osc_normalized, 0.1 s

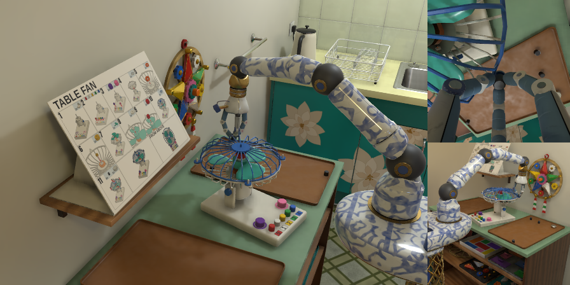R 643 -83 223, 1 8 -100, 51 -86 -6, 13, tips 0 -14 146, 14 8 146, -12 7 146. Base. Camera 95 1341 1007, 35 -81 -47, -91 -41 2

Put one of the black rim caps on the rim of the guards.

[0.000, 0.000, 0.000, 0.000, 0.000, 0.000, 0.79, 0.000, -0.011, 0.001, 0.000, 0.000, 0.000, -0.007, 0.003, 0.000, 0.000, 0.000, 0.000]
